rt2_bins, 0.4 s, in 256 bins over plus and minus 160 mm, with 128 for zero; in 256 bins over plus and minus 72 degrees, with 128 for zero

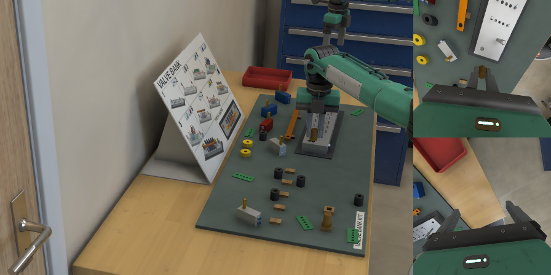R 704 -51 151, 0 0 -100, 0 -100 0, 110. L 512 475 89, 0 -1 -100, -90 -44 0, 17. Base. Camera -92 1880 837, 50 -74 -46, -82 -57 2

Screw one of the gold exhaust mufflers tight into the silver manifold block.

0 128 128 128 128 128 128 0 144 105 121 128 128 137 255 128 128 128
